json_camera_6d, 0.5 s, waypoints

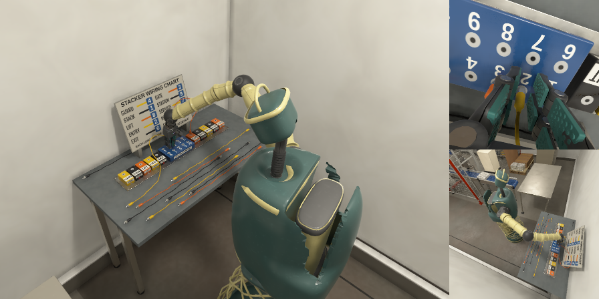R -347 -38 2076, -15 67 72, -67 47 -57, 21. Base. Camera 2212, 1 -78 -63
{"arm": {"position": [-0.347, -0.038, 2.076], "rotation": [0.723, 0.573, -0.385, -0.674, 0.466, -0.573], "gripper": 0.021}, "base": [0.000, 0.000, 0.000]}

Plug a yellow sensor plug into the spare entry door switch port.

{"arm": {"position": [-0.347, -0.077, 2.022], "rotation": [0.702, 0.573, -0.422, -0.696, 0.426, -0.578], "gripper": 0.060}, "base": [0.000, 0.000, -0.001]}
